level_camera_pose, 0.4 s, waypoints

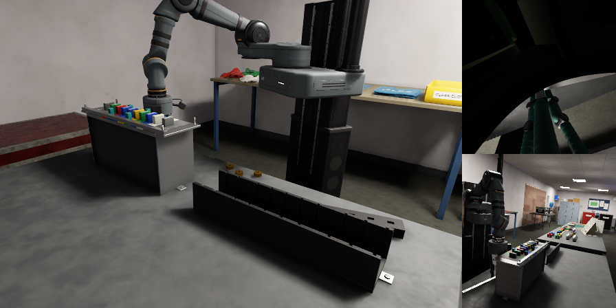R -252 386 1032, 0 100 0, -94 0 34, 22. Base. Camera 408, 1 36 93, 100 -2 0
R437596508500600500406500534022 B500500500

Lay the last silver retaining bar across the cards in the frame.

R437559508500600500406500534000
